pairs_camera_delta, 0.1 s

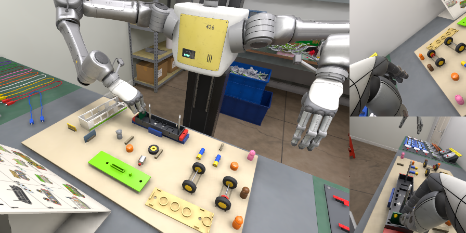R -137 -22 739, 22 66 71, 76 34 -55, 0, tips 18 45 134, 20 57 136, 7 48 68, -11 47 61. L 355 38 526, -6 80 59, 48 -50 73, 104, tips 9 10 133, 25 -112 135, 6 -113 135, -11 -113 131. Base. Camera 505, 6 -80 -59

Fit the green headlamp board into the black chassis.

R: position x=+1 y=+4 z=+5 rotation rx=-1.1 ry=-1.0 rz=+0.5 thumb thumb_x=+8 thumb_y=+15 thumb_z=-6 index index_x=+1 index_y=-17 index_z=-7 middle middle_x=+0 middle_y=+0 middle_z=+0 ring ring_x=+0 ring_y=-1 ring_z=+0 | L: position x=+0 y=+0 z=+0 middle middle_x=+0 middle_y=+0 middle_z=+0 | base forward=+0 left=+0 turn_left=+0.0
